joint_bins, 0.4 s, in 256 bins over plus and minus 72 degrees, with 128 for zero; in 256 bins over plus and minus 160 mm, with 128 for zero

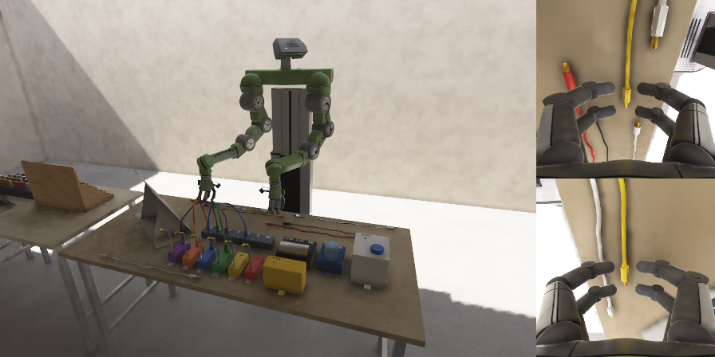R joints 26 -27 75 41 29 -105 9, 417 -380 32, 0 -7 -100, 100 -3 0, 26, tips 19 -21 131, 18 21 131, -18 21 131, -18 -21 131. L joints -25 -21 61 53 35 -116 63, 429 51 34, 0 7 -100, -100 1 0, 26, tips 19 21 131, 18 -21 131, -18 -21 131, -18 22 131. Torso joints 779. Base. Camera 1827 473 827, -88 -29 -38, -31 95 -3

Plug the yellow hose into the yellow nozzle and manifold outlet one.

127 131 120 126 124 137 125 27 128 134 128 128 123 128 128 123 128 128 133 128 127 133 120 124 123 139 124 27 128 122 128 128 133 128 128 132 128 128 122 128 128 128 128 128
